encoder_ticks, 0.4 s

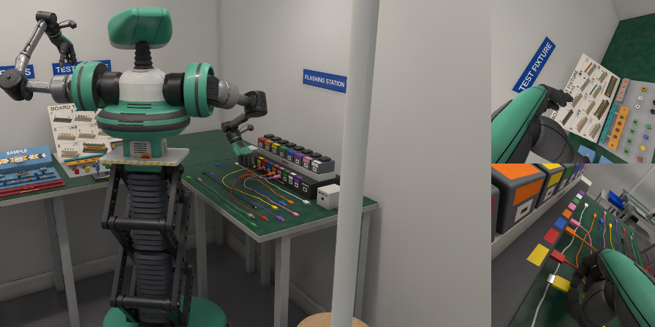R joints 71 37 -102 70 -103 104 2, 424 -328 29, -1 -12 -99, -80 -59 8, 0, tips 17 40 107, 20 54 108, 7 45 66, -10 42 59, -22 41 53. L joints -5 86 53 104 90 -99 11, 371 467 510, 0 0 -100, -100 0 0, 96, tips 15 12 123, 21 -106 124, 4 -106 125, -13 -107 122, -28 -104 102. Torso joints 343. Base. Camera -1636 -569 763, 94 12 -32, 12 -99 0
2860,2474,892,2841,877,3227,2067,0,17,40,107,20,54,108,7,45,66,-10,42,59,-22,41,53,1991,3032,2653,3227,3068,918,2172,96,15,12,123,21,-106,124,4,-106,125,-13,-107,122,-28,-104,102,343,0,0,2048

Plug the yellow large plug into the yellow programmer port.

2860,2477,892,2845,873,3222,2070,0,19,52,100,21,43,101,7,45,64,-10,42,57,-22,42,51,1991,3032,2653,3227,3068,918,2172,96,15,12,123,21,-106,124,4,-106,125,-13,-107,122,-28,-104,102,343,0,0,2048
